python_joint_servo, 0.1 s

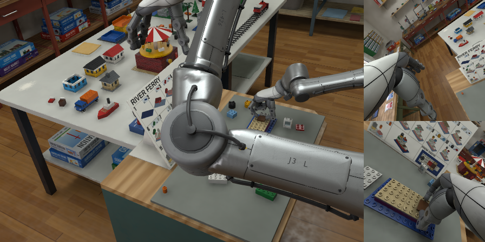R joints 1 59 -22 98 39 -41 32, 554 -527 57, 1 5 -100, 100 -6 1, 16, tips 16 28 122, 18 73 123, 7 48 70, -11 45 62. L joints 88 25 -38 95 52 -116 67, 675 -5 599, 0 0 -100, -100 0 0, 104, tips 9 10 133, 25 -112 135, 6 -113 135, -11 -113 131. Torso joints 914. Base. Camera 293 661 957, 37 -71 -60, -90 -42 -6
right.servo_j([0.021, 1.038, -0.384, 1.703, 0.685, -0.723, 0.561])
right.gripper.move(0.016)
right.move_thumb(0.016, 0.028, 0.122)
right.move_index(0.018, 0.073, 0.123)
right.move_middle(0.007, 0.048, 0.070)
right.move_ring(-0.011, 0.045, 0.062)
left.servo_j([1.536, 0.434, -0.671, 1.660, 0.906, -2.019, 1.166])
left.gripper.move(0.104)
left.move_thumb(0.009, 0.010, 0.133)
left.move_index(0.025, -0.112, 0.135)
left.move_middle(0.006, -0.113, 0.135)
left.move_ring(-0.011, -0.113, 0.131)
torso.move(0.914)
base.move(0.000, 0.000, 0.000)

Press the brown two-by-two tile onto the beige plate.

right.servo_j([0.027, 1.035, -0.391, 1.720, 0.625, -0.763, 0.576])
right.gripper.move(0.014)
right.move_index(0.018, 0.070, 0.123)
right.move_middle(0.007, 0.047, 0.080)
right.move_ring(-0.011, 0.043, 0.071)
left.servo_j([1.536, 0.434, -0.672, 1.660, 0.906, -2.019, 1.166])
